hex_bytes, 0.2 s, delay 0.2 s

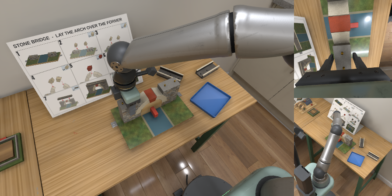R -53 496 309, 0 100 0, 48 0 -88, 62. Camera 598, 3 82 56, 100 -3 0

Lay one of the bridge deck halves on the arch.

92B7F86BF8067FE90C66F
